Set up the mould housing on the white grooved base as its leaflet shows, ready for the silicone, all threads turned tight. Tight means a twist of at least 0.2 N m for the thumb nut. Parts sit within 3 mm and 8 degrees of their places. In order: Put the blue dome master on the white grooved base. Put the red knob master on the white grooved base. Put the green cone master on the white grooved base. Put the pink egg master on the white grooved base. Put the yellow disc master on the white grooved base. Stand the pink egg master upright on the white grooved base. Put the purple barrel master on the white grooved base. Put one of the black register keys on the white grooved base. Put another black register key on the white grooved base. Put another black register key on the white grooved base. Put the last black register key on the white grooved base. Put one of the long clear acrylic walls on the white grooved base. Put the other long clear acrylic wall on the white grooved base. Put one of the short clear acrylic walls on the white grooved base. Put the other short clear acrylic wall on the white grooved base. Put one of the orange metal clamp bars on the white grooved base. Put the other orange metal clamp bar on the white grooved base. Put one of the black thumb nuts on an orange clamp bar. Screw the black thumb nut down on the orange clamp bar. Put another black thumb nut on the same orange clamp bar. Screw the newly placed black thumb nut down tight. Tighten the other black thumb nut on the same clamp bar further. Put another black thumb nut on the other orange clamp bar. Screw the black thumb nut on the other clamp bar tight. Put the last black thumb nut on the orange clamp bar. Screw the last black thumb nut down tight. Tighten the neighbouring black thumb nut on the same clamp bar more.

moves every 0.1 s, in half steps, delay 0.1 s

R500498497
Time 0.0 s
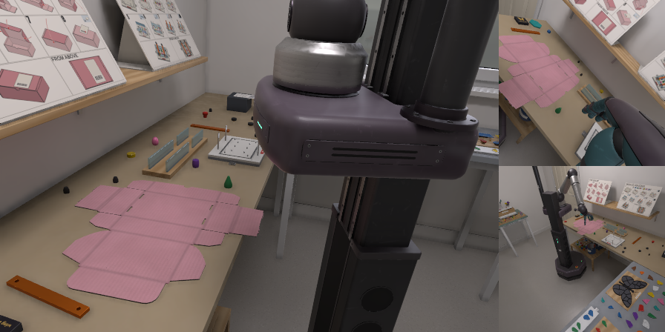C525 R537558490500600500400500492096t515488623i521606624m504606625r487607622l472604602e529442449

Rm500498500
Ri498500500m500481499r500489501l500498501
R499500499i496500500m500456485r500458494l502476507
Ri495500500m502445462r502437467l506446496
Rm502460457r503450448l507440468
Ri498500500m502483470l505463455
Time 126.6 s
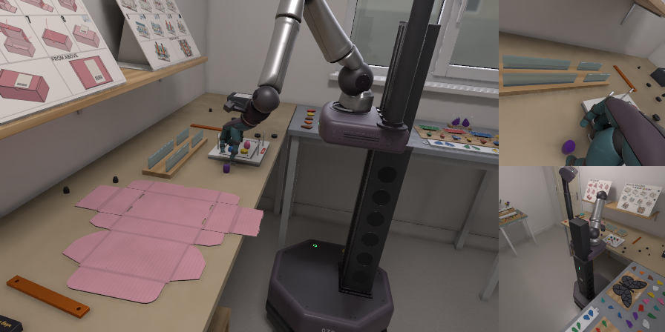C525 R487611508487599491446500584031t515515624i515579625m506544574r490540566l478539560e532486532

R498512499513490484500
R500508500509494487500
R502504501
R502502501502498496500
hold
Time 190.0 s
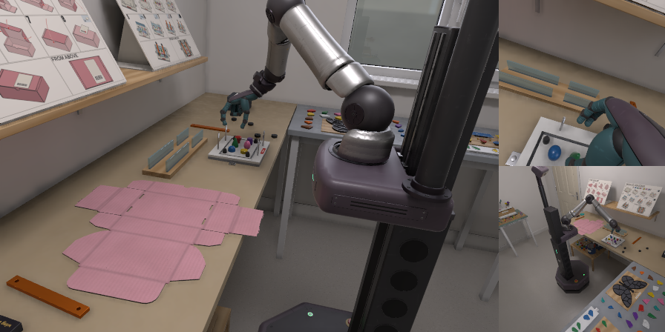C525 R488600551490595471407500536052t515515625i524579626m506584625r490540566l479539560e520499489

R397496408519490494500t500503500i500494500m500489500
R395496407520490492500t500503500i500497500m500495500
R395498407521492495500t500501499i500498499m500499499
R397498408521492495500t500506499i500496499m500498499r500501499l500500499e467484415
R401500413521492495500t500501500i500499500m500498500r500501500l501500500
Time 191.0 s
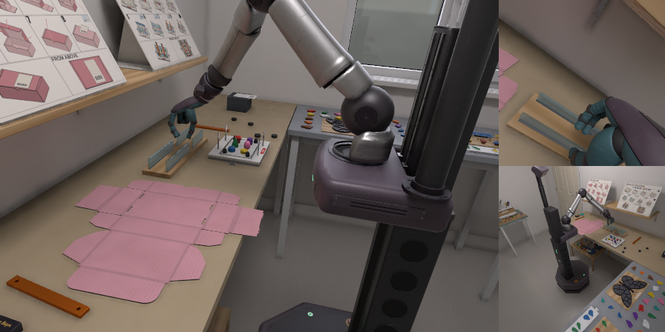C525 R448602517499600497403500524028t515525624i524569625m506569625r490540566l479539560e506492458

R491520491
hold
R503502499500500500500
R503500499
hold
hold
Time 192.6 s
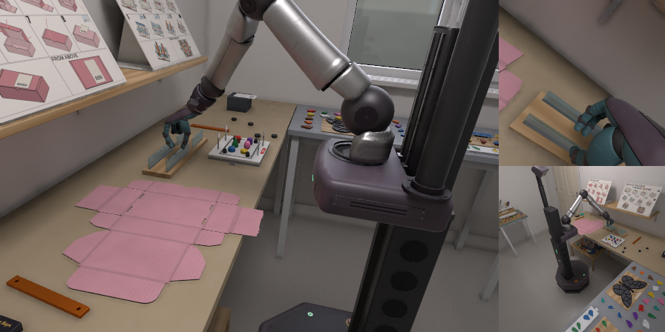C525 R445612515500600499403500522021t515529624i524564625m506564625r490540566l479539560e503497460

R504530500t500503500i500496500m500495500
R504520500t500503500i500496500m500495500
R503510499t500503500i500496500m500495500
Rt500503500i500495500m500495500
Rt499503500i500495500m500495500
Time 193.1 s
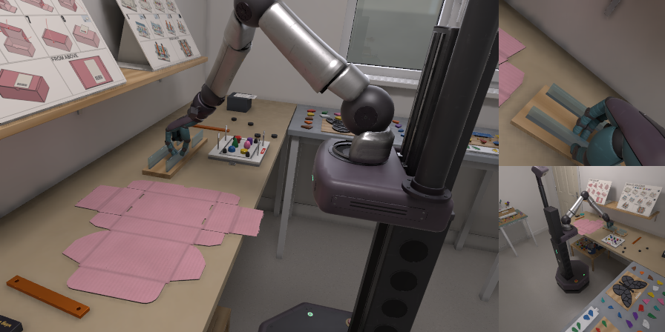C525 R445617515500600500403500522010t516533624i524558625m506557625r490540566l479539560e501499461

Rt499503500i500495500m500495500
Rt500501500i500495500m500496500
Rt500502499i500499499m500499499
Rt501509497i499497498m500496497r500500498l500500498
R503490499t502516495i498495497m499494496r500500497l501500497
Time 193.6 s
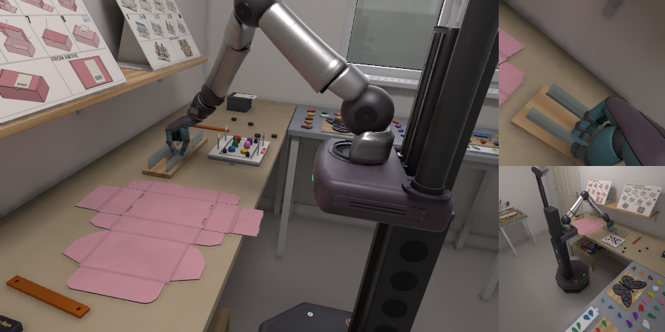C525 R445617515500600500403500522004t515534624i524553625m506553626r490540566l479539560e501499461

R503472499t502516495i498494498m499492496
R506444505r500500497l501501497
R513420514i499493498r500500497
R532408534i499493497l500500498
R552410556t501514495r500500497l500500498
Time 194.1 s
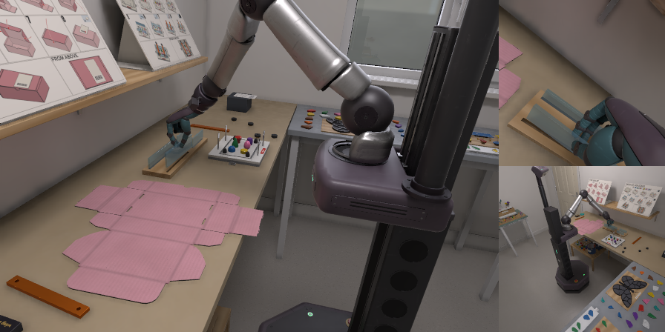C525 R446608516500600500403500522001t516537624i523553625m506552625r491540561l479540555e504495459

R573422581e535472520
R585438593r500500497l500501498e530484534
R590452601e527494543
R593460602e526500554
R595470603r499501499l500501498
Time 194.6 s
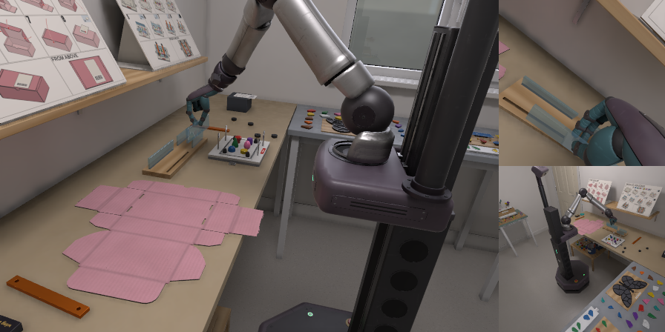C525 R463593536500600500403500523001t515537624i523553625m506552625r491540558l479541553e512489465

R597480604
R591506599
R582536590t500514495r500501499
R563562566e503550572
R541576542e496552556
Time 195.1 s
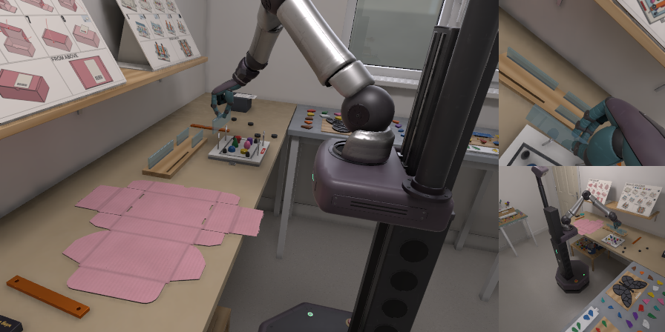C525 R481596556500600499403500522001t515537624i523553625m506553625r490542556l478542551e516495481

R521572520m500492496r500502499
R508560506
R504540500
hold
R501506498
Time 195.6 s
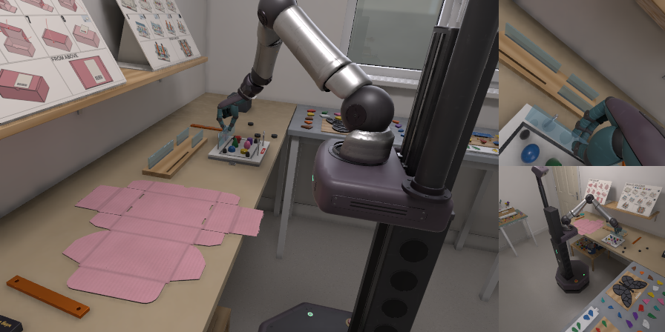C525 R484607558500600499403500522001t515537624i523553625m507553625r490543556l478542551e515501486

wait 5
R502498496
hold
hold
hold
R495508497498496490500
R488520496495492479500
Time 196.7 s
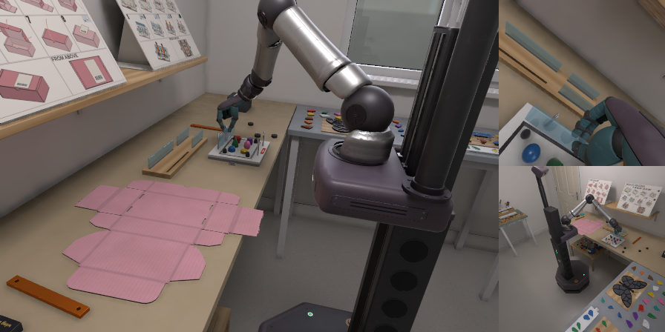C525 R483608558500600499403500522001t515537624i523553625m507553625r490543556l478542551e515502487

R488526496494492477500
R492526498496494482500
R498520499498498490500
R500512500
R500506500
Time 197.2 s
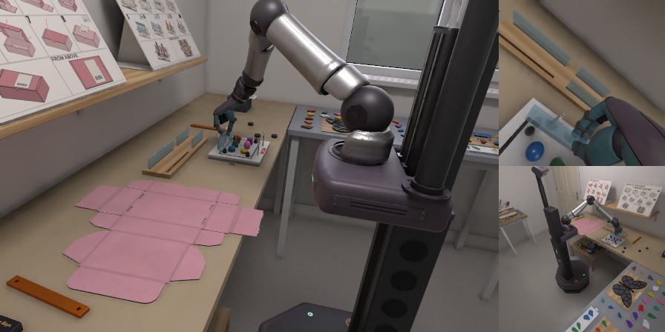C525 R482613558513599497402513518001t515537624i523553625m507553625r490543556l478542551e510508487

R497502501500500500500
R496500500499500502500
R496500500500500504500
R498498499500500509500
R502498501500500513500
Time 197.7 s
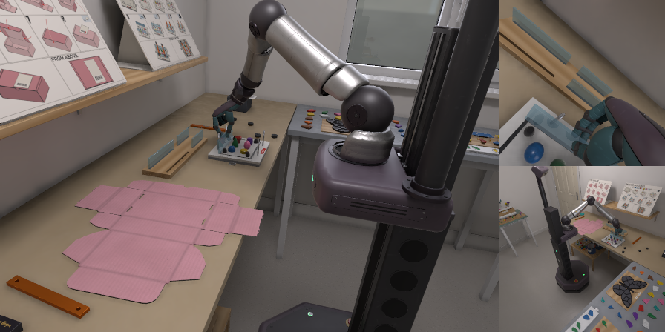C525 R481614558512599496402512518001t515537624i523553625m507553625r490543556l478542551e511508487

R510498503500500518500
R515500506501502521500
R518500505501502521500
R516500504502502517500
R513502500505500512500i499494498m499491495
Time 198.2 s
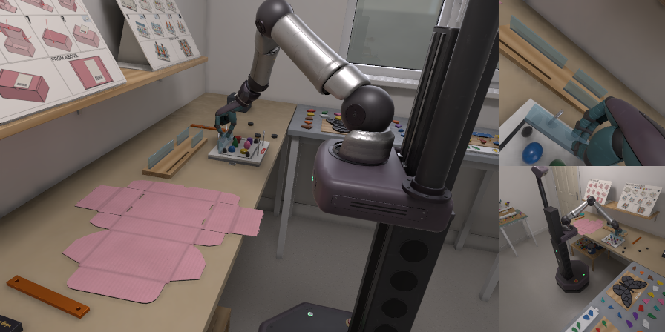C525 R482614559500600496402501519001t515537624i523553625m507553625r490543556l478542551e515507491

R510504498
R505506496506500501500
R503504495
R503502495
R502500496503500499500
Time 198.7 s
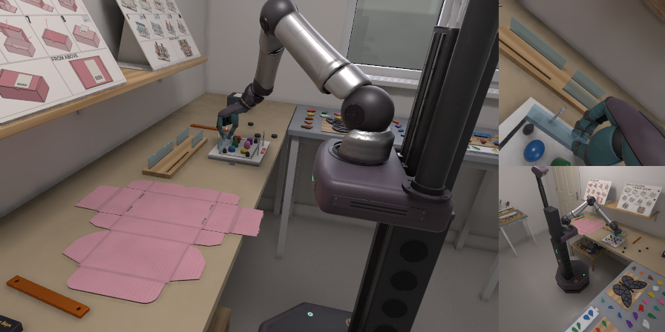C525 R483615558496600500402496519001t516537624i524553625m507553625r490543556l478542551e517506492

Re491502495
hold
hold
hold
hold
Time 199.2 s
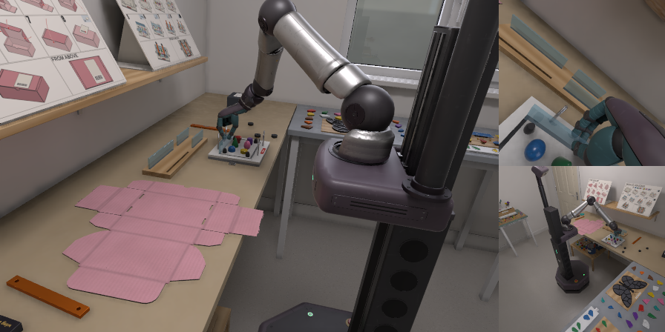C525 R483615558496600500402496519001t516537624i524553625m507553625r490543556l478542551e516506491

Rt500507498i499497499m499495498
Rt501500500i500499500m500499500
Rt500498500i500502500m500502500
Rt500496500i500504500m500504500
Rt499490500i501513500m500514500r500499502l500499501
Rt499488500i500514500m500515500r500496504l501497503
Rt500493500r500499505l500498505
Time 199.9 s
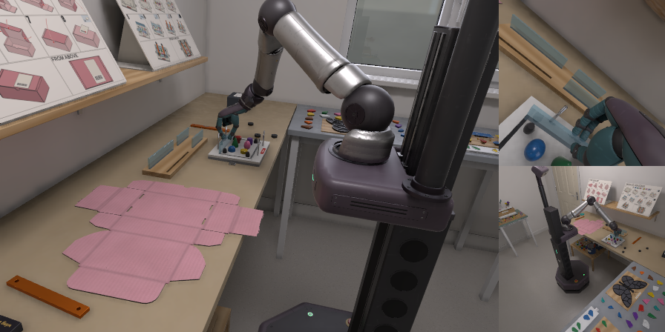C525 R483615558496600500402496519013t516531624i524559625m507559626r490543556l478541551e516506491

Rt500498500r500499503
Rm500501500r500501504l500500502
Rl501500502
Rr500501503
Rr500500502l500500502
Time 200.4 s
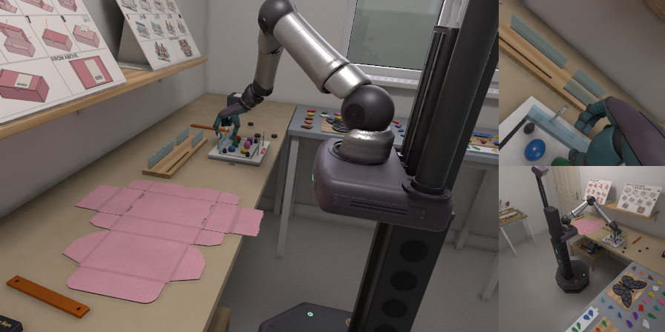C525 R483615558496600500402496519030t515525624i524569625m507570626r490541563l479539557e516506491

R501488498l500500502
R501472498r500499501
R495450493l500500501
R481432484r500499501
R459428465
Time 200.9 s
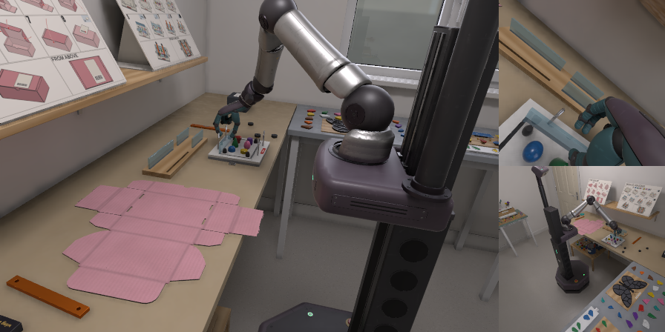C525 R483612558496600500402496519030t515525624i524569625m507570626r490541565l478539559e517504490

R431436446499502497500
R409454428e471468426
R396472419499502497500e462480426
R393488415499502497500
R392494417
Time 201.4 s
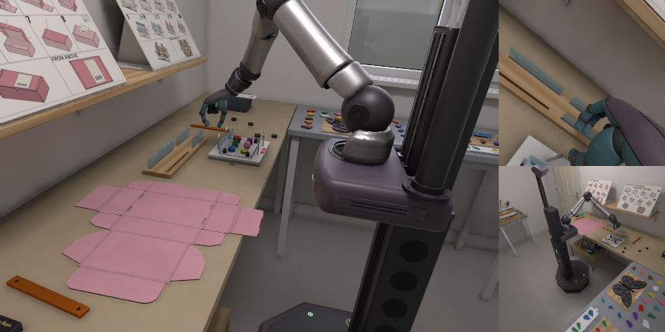C525 R467600546497600500402497520030t515525624i524569625m507570626r490540566l478539559e511495475

R390500416501502498500
R390500416501502498500
R392502417
R397504420499502497500e461520441
R408510430e461526448
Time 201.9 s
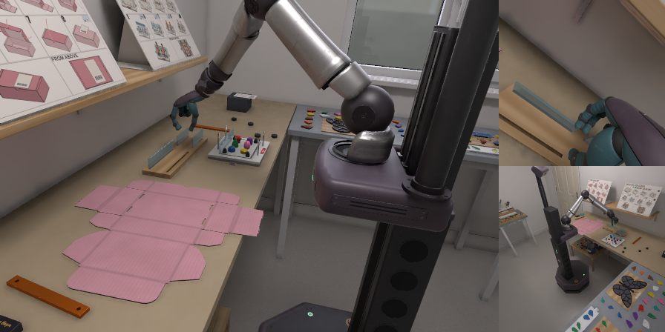C525 R446600530499600500402499521030t515525624i524569625m507570626r490540566l478539559e506496465

R425520441e463530458
R444528455500502500500e470528475
R466532474
R482526486
hold
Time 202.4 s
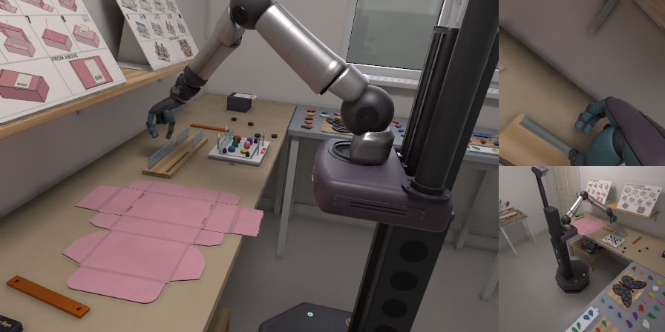C525 R431604519500600500402500522030t515525624i524569625m507570626r490540566l478539559e499501457

R499506497
hold
R503500499
hold
hold
hold
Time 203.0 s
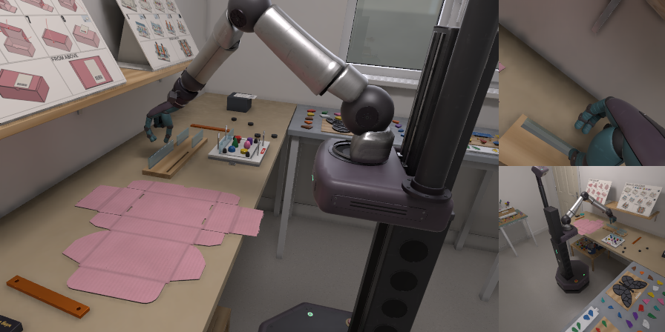C525 R430607518500600500403500522030t515525624i524569625m507570626r490540566l478539559e498502457

hold
R504498502
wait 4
R503512499t500504500i500495500m500494500
R504528500
R506540501t500504500i500495500m500494500
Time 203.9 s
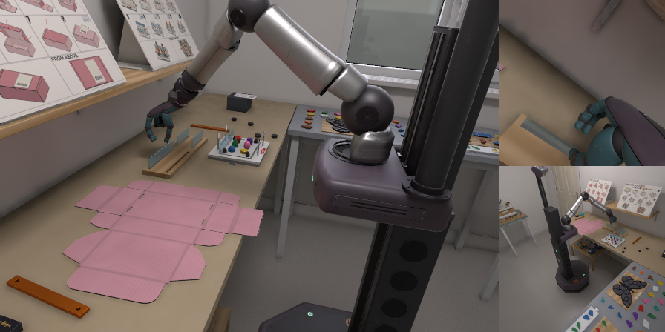C525 R430607518500600500402500522028t515525624i524568625m507568626r490540566l478539559e498502458

R506544501t500503500i500495500m500494500
R504538500t500503500i500495500m500494500
R503530499t500503500i500495500m500494499
R503518499t500503500i500495500m500494499
R502510501t500504500i500495500m500495500
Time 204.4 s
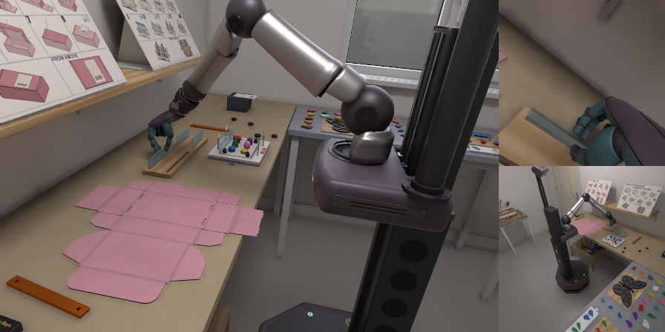C525 R431615518500600500402500522013t515531624i524560625m507558625r490540566l478539559e497506461

Rt500504500i500494500m500495500
Rt500504500i500494500m500496500
Rt499500500m500499500
Rt500506498i499498498m499497498
Rt501513495i498496497m499494496r500500497l501501498
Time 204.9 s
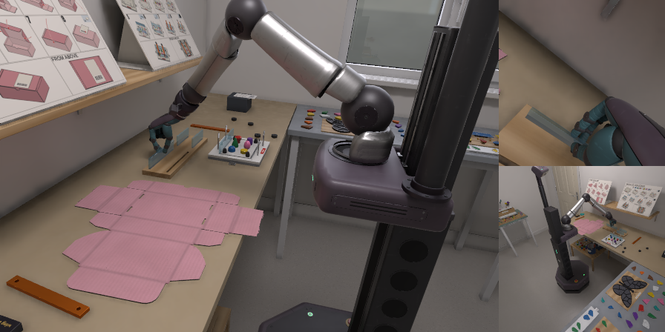C525 R430616518500600500403500522004t515534625i525552626m507553626r490540566l478539559e496507462

Rt502517494i498494497m499492496
R503488499r500500497l501501497
R503472499i498493497r500500497
R504448500l500500498
R508424502m499492496r500500497l500500498e515466472
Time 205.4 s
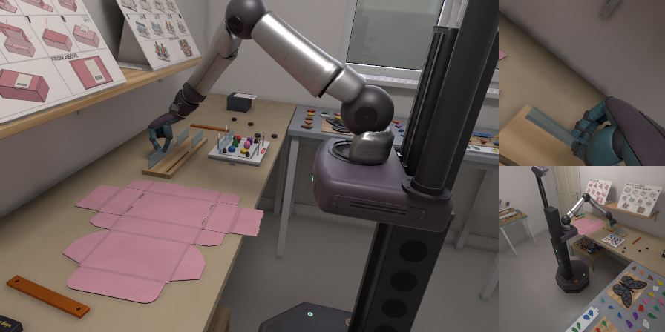C525 R431615518500600500402500522001t515536624i524552625m506552625r490540561l479540556e497505461

R525408508
R549402519t501515495r500500497l500501498
R578412532
R602434542r499501498l500501498
R617458547e548454520
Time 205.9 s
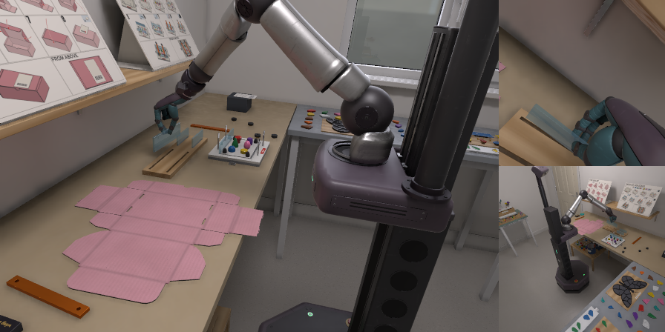C525 R437598521500600500403500522001t515536624i523553625m506552625r491540558l479541553e503496457

R624478548
R627490550r500501499l500500499
R627496550
R627498550
R626498552r500502499e536490539
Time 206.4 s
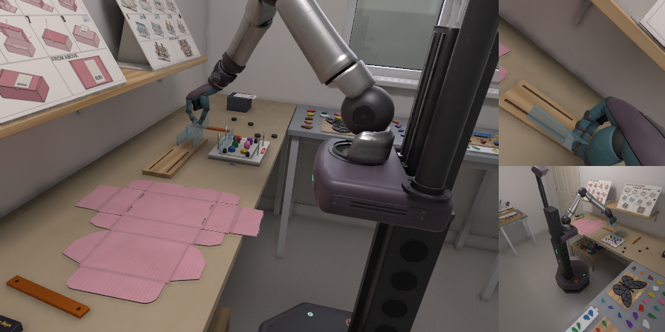C525 R462593531500600500403500522001t515536624i523553625m506552625r490542556l478542551e513487463

R627498550e533494540
R627500550
R627502550
R627506550
R622516547
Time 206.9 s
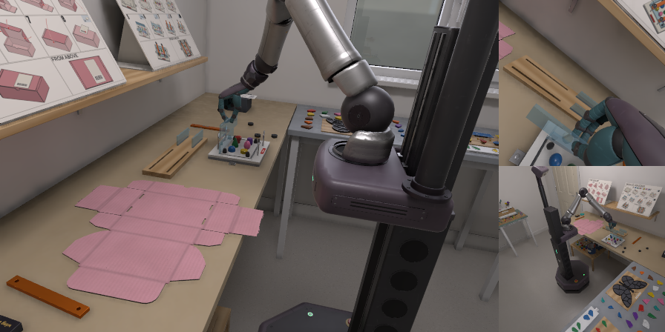C525 R491593543500600500402500522001t515536624i523553625m506552625r490543556l478542551e523485474

R613530543
R593546534e513532558
R566556525
R538558513
R518552505
